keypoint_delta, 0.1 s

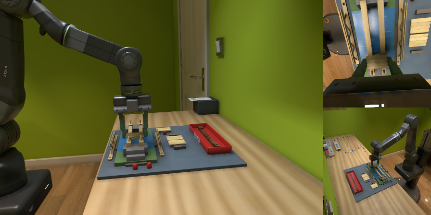R -93 225 694, 0 100 1, 99 -1 11, 56. Base. Camera 1148, -1 21 98, 100 4 0

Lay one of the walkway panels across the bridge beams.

R500505500510501501490501499 B500500500
